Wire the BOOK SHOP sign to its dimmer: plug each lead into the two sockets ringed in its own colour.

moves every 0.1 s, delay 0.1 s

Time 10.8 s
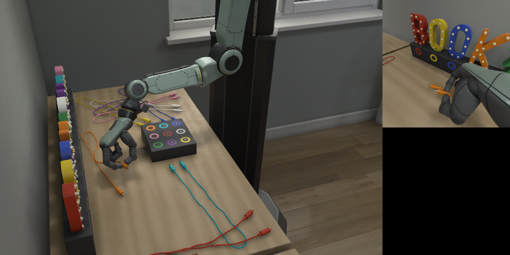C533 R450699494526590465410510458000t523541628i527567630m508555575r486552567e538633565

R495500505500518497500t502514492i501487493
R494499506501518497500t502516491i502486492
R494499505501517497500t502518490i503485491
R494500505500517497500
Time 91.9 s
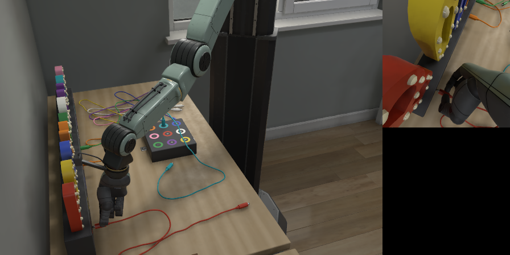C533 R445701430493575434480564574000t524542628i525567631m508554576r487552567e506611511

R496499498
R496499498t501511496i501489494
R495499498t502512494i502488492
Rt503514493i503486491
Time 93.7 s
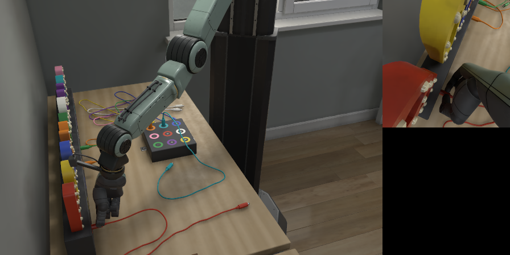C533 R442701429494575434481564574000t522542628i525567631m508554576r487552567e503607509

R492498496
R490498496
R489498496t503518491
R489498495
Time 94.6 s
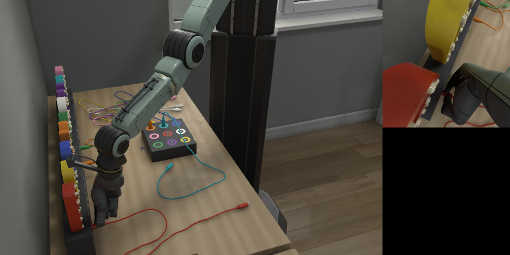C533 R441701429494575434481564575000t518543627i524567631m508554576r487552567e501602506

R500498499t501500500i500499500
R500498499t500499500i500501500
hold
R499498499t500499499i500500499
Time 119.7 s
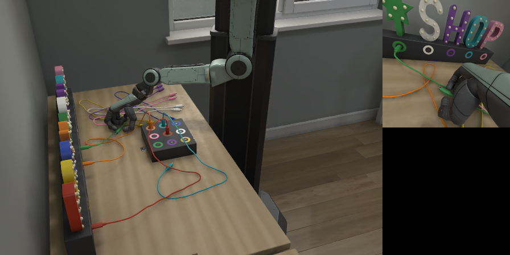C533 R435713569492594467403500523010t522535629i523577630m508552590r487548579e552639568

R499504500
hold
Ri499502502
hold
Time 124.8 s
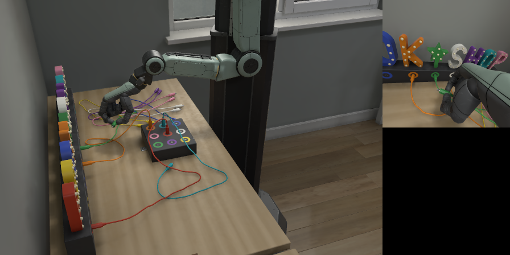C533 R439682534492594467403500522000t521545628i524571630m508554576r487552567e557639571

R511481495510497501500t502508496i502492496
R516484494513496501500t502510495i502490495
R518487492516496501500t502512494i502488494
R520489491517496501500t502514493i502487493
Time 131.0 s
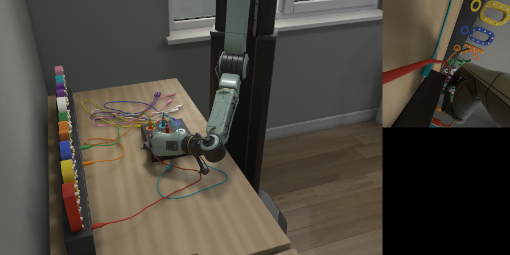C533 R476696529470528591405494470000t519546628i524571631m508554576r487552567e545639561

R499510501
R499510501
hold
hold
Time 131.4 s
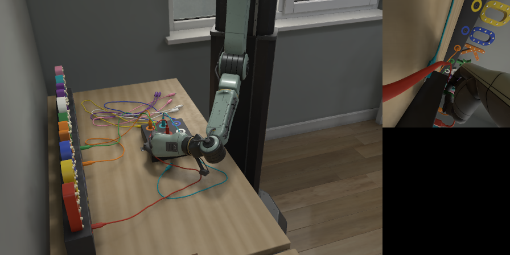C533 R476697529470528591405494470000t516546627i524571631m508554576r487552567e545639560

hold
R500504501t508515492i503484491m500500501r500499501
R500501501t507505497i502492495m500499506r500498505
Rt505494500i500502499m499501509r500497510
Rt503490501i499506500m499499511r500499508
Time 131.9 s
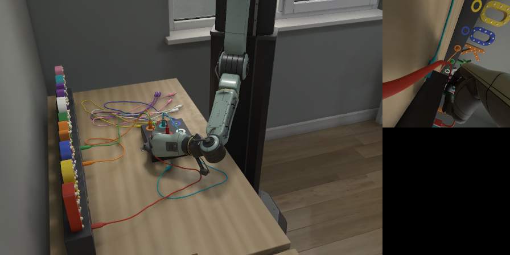C533 R476697529470528591405494470000t517546628i524571631m508554577r487551569e545639561

R500501500t503489501i499507500m500499509r500499507
R501499498t502493501i499506500m500499505
R502498495t501498501
R502497492
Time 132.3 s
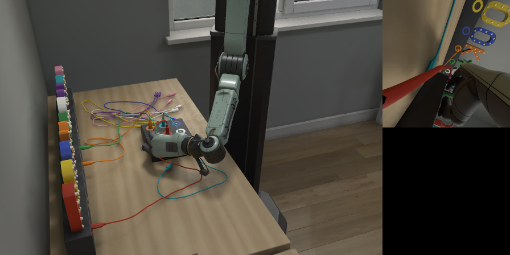C533 R476697529470528591405495470011t522535628i523578630m508553589r487549579e545639560

R504492488i500500501
R505487486i500498501
R505483486i500498500
R504482489
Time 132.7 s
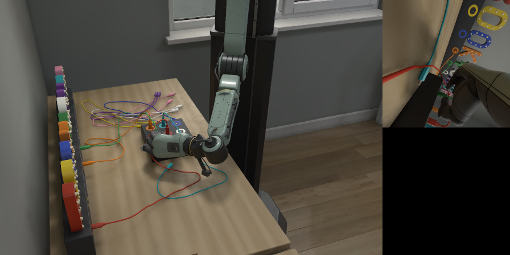C533 R478694524470528591405495470012t522535629i523579631m508553590r487549579e544638558

R502487492
R501492496
hold
hold
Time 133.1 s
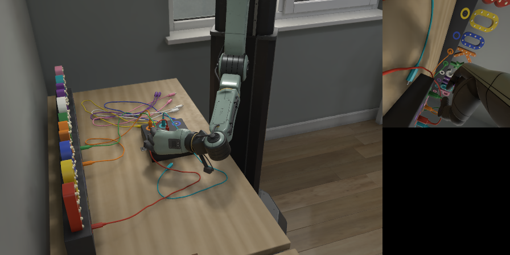C533 R479688521470528591405495470011t522535629i523577631m508553590r487549579e544638557

R500500500
hold
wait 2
R500494500
R500486500
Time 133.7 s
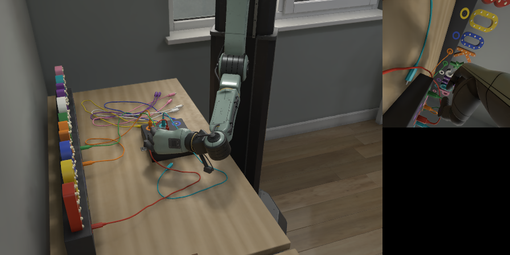C533 R479687521470528591405495470011t522535629i523577631m508553590r487549579e544638557

R500478501499498498500
R500471502498497496500
R499468503496495493500
R498467503495494492500
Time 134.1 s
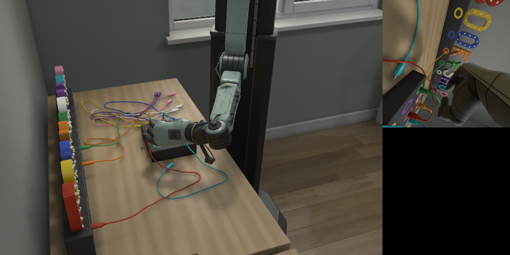C533 R479678521468530590405498468011t522535629i523577631m508553590r487549579e546639562

R497468505495494491500
R494470512494494489500
R490473519494494487500
R487478524495496485500
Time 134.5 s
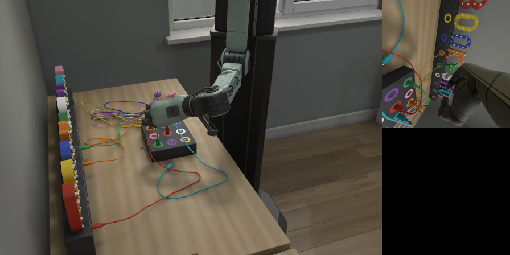C533 R477665523466544583409508459011t522535629i523577631m508553590r487549579e548639572

R485485527496498483500
R485491527496498483500
R486494525496497484500
R488495523495496485500
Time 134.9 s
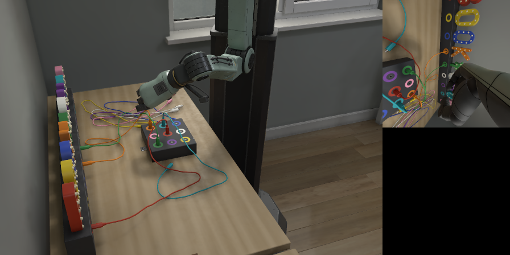C533 R472658535475558578416527453011t522535629i523577631m508553590r487549579e552639576

R489497521493494486500
R490498520492493488500
R490499520492493489500
R490499519492493491500
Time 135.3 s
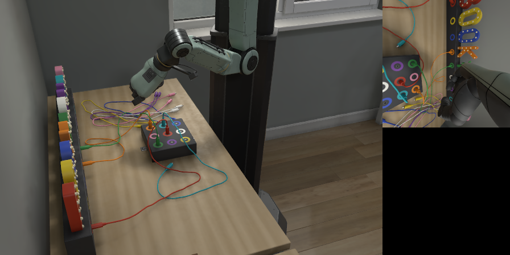C533 R467657544483570569428539443011t522535629i523577631m508553590r487549579e555639575

R490499518491492493500
R491500518491492494500
R491500519491492495500
R490501520490492497500
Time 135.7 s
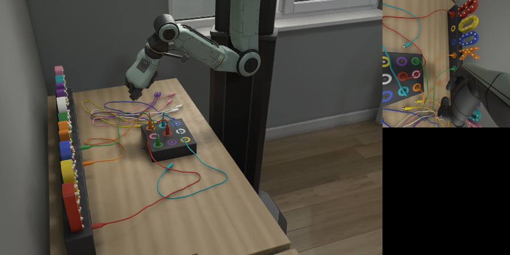C533 R463658552484581557440538429011t522535629i523577631m508553590r487549579e556639572

R489502521490492497500
R489503522491492496500
R488504523492492494500
R487508525492492492500
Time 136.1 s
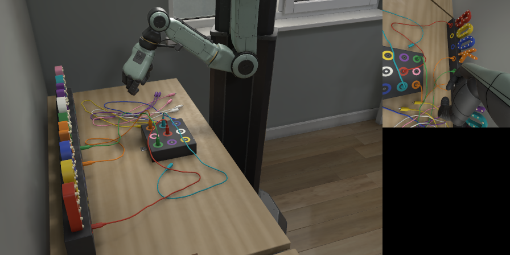C533 R458659560483589542452529417011t522535629i523577631m508553590r487549579e553639569

R484512529491491490500
R483519531490491489500
R484529530490492490500
R488537524490492491500
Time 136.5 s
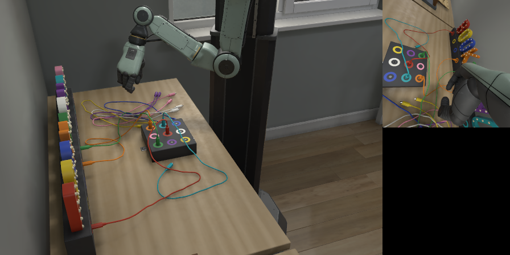C533 R452665572491596526468522408011t522535629i523577631m508553590r487549579e538639571

R493540514492492489500
R496540507493493488500
R498537503494493488500
R499535502495494488500
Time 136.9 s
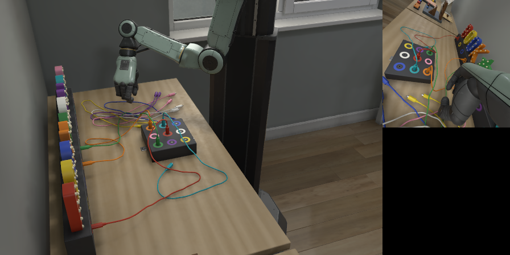C533 R449682579505599512482512402011t522535629i523577631m508553590r487549579e527637576

R498532501495494489500
R499528501495493489500
R499524501496493490500
R499521500496493491500
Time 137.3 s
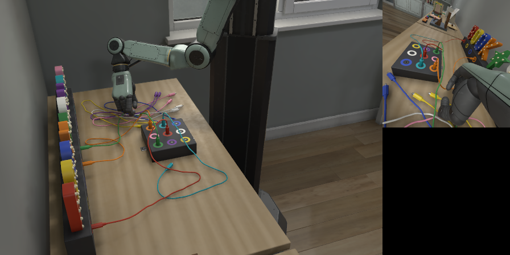C533 R450696579522597504494506400011t522535629i523577631m508553590r487549579e514633580

R500517500497493493500
R501511500498494495500
R501507499499495497500
hold
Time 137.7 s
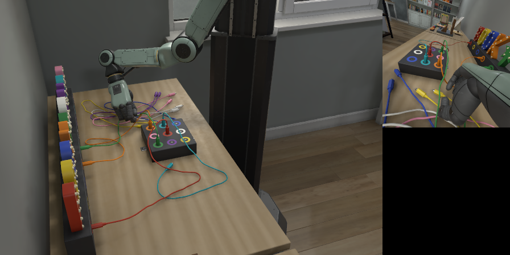C533 R450704579533594502505501400011t522535629i523577631m508553590r487549579e503628583

R500501500500499500500
hold
hold
R500500500
hold
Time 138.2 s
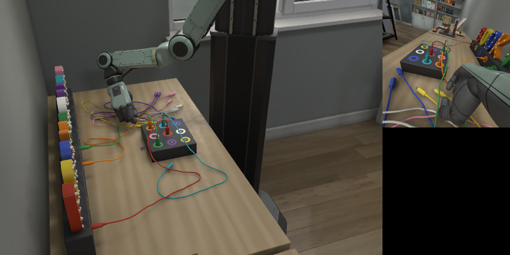C533 R450705579534594503508500400011t522535629i523577631m508553590r487549579e501627583

hold
R504503497500502500500
R508506495500504500500
R510509494500506500500
R509511494500507500500
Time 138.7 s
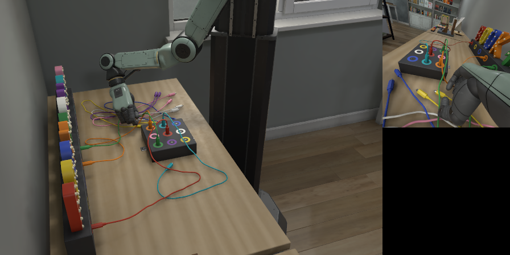C533 R452707578534594501504500400011t522535629i523577631m508553590r487549579e504628583

R506511496500505500500
R503510498500503500500
R500506497
R499503494500501501500
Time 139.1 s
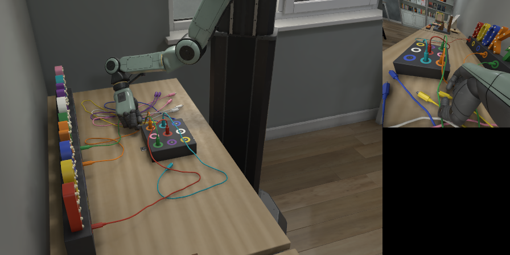C533 R454711576535594499497500400011t522535629i523577631m508553590r487549579e507630582

R499501492500501501500
R501501492500502500500
R501501493
R500502494
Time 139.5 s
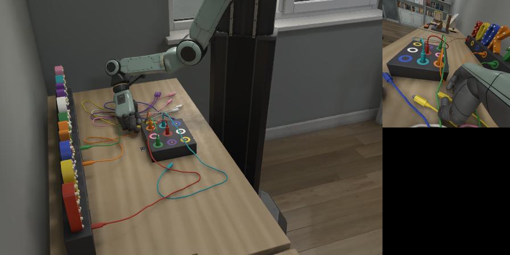C533 R454712573534594499495501400011t522535629i523577631m508553590r487549579e508631581

R500504497
R500505500
R500505501t500501500
R500503501
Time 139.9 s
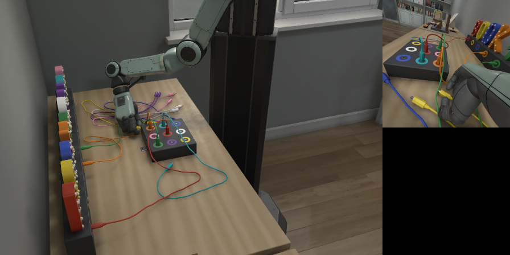C533 R454713572534594498494500400011t523535629i523577631m508553590r487549579e508631580

hold
Rt499500500
hold
hold
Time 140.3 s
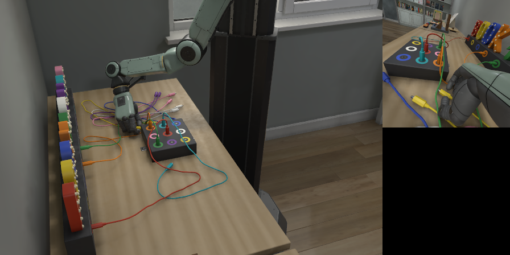C533 R454714572534594498494500400010t523536628i523577630m508553590r487549579e508630581

hold
Rt499499501
Rt499502501i500497501
Rt499504501i500496501
Ri500495500
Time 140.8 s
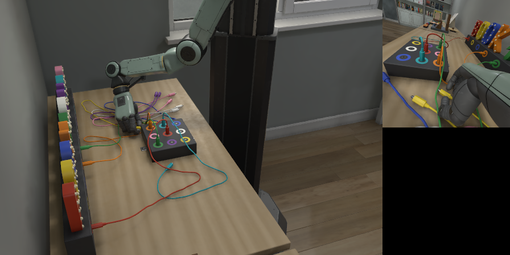C533 R454713572534594498494500400009t523537628i523576631m508553590r487549579e508630581

Ri501495500
R501503500i501495500
R501503500i501495500
Rt500502500i500498500
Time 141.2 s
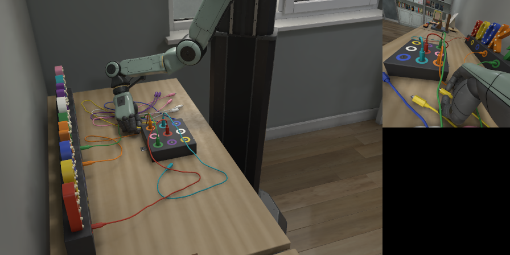C533 R454713572534594498494500400003t523540628i524571631m508553590r487549579e508630581

Rt500505498i501493497m500500498r500500499
Rt501512494i502487493m500500496r500500496
Rt502517491i504482489
Rt502517492m500500496r500500496
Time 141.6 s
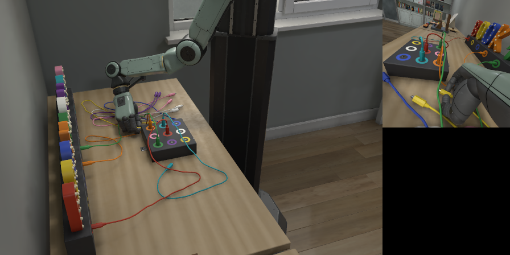C533 R454714572534594498494500400000t522542627i525568630m508553587r487549577e508630581

Ri503483491m500500496r500500497
R500500501m500500496r500500497
R501498501m500500496r500501497
R501496500t502517492i502482490m500500496r500501497
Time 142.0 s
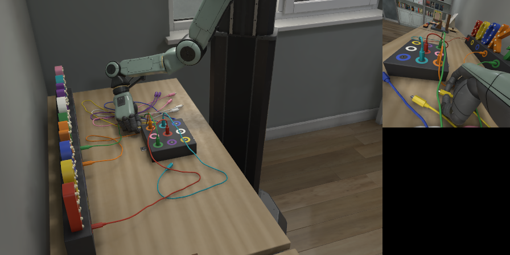C533 R454713572534594498494500400000t522542628i526567630m508553582r487549573e508630581

R501493500t502514493i501486492r500501497
R500491500t502510496i500489495m500500497r500501497
R500492500t502509497i501491496m500500497r500501497
R500494500m500501497
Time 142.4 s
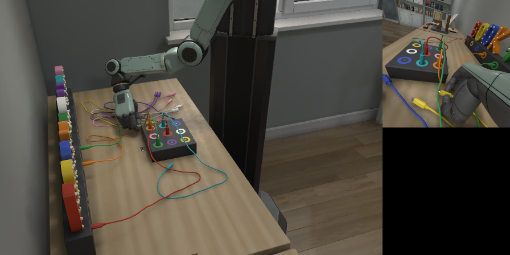C533 R454710572534594499494500400000t521542628i524567631m508553578r487550569e509631580

Rr499501499
hold
hold
R500493500
R500486500500501501500
